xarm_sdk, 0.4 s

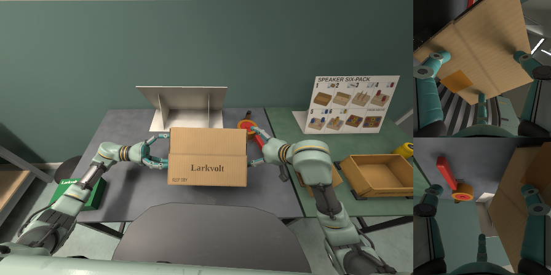R 487 -177 168, 63 29 -72, -3 94 35, 142, tips 0 -82 146, 71 41 147, -71 41 147. L 450 167 157, 4 -100 -1, 78 3 63, 124, tips 0 69 146, 61 -35 147, -60 -35 147. Base. Head 3 50. Camera 102 5 686, 64 3 -77, 5 -100 0
right.set_servo_cartesian([486.8, -177.1, 168.0, 154.1, 36.6, 165.6])
right.set_gripper_position(850)
right.move_thumb(0.0, -82.3, 146.3)
right.move_index(71.1, 41.1, 146.5)
right.move_middle(-71.2, 41.0, 146.5)
left.set_servo_cartesian([449.7, 167.3, 157.4, 90.7, 51.2, 3.1])
left.set_gripper_position(740)
left.move_thumb(0.0, 69.3, 146.4)
left.move_index(60.9, -35.3, 146.6)
left.move_middle(-60.5, -35.1, 146.6)
base.move(0.0, 0.0, 0.0)
head.move(3.1, 50.0)

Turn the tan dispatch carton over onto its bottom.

right.set_servo_cartesian([485.1, -187.3, 143.3, 152.8, 36.3, 164.2])
right.move_index(76.5, 55.7, 140.2)
right.move_middle(-71.1, 41.0, 146.6)
left.set_servo_cartesian([433.9, 147.5, 145.1, 88.9, 20.8, 2.1])
left.set_gripper_position(651)
left.move_thumb(0.0, 69.3, 146.5)
left.move_index(54.1, -31.4, 148.0)
left.move_middle(-60.0, -33.7, 146.9)
base.move(0.1, -0.1, 0.0)
